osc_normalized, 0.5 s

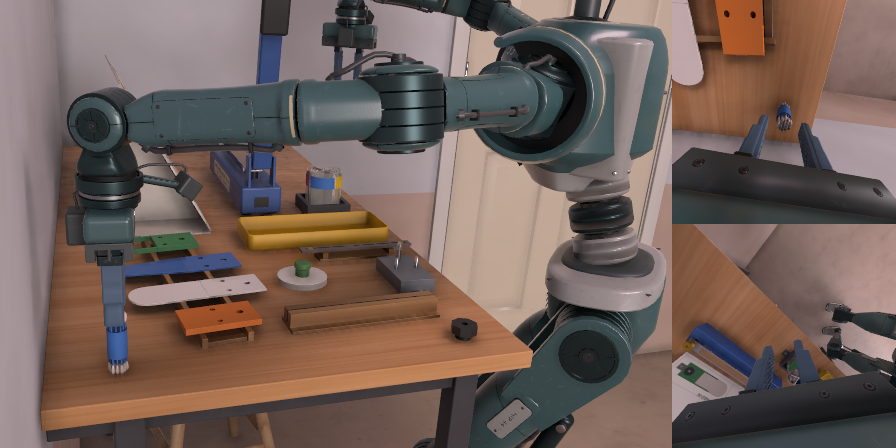R 532 -210 240, 0 -1 -100, -97 -24 0, 28. L 387 655 83, -1 0 -100, -65 76 1, 42. Base. Camera -140 1199 438, 41 -85 -32, -89 -45 6

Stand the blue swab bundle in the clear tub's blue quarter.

[0.000, 0.000, 0.000, 0.000, 0.000, 0.000, 0.49, 0.001, 0.002, -0.005, 0.000, 0.000, 0.014, 0.63, 0.000, 0.000, 0.000]
